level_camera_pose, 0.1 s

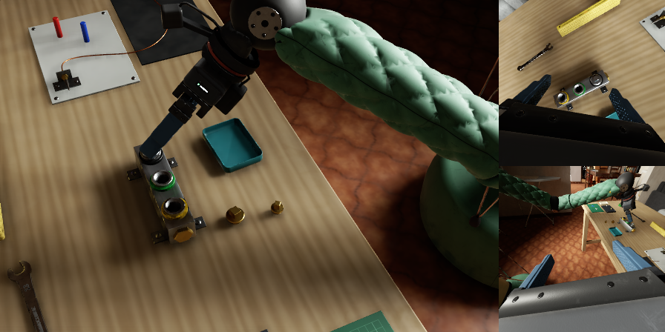R 174 433 1071, 13 38 -92, -94 -26 -24, 110. L -98 571 547, -61 78 -16, 22 36 91, 110. Camera 693, 1 76 65, 100 -2 0
R544608518513538408406474476110 L476643387439578484522536591110

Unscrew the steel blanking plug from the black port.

L475643387439577484522536591110
